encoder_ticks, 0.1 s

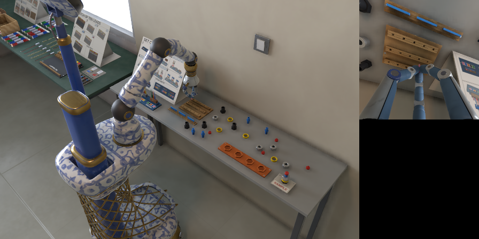R joints 11 39 19 97 -16 47 -65, 552 19 871, 0 0 -100, 19 98 0, 1, tips 0 -8 146, 8 4 146, -8 4 146. Torso joints 516. Base. Camera -623 -1099 2099, 52 55 -66, 70 -72 -4
2176,2490,2259,3147,1866,2585,1310,1,0,-8,146,8,4,146,-8,4,146,516,0,0,2048

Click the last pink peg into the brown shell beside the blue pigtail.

2173,2431,2279,3160,1883,2631,1309,0,0,1,142,-3,-2,139,4,-2,139,516,0,0,2048
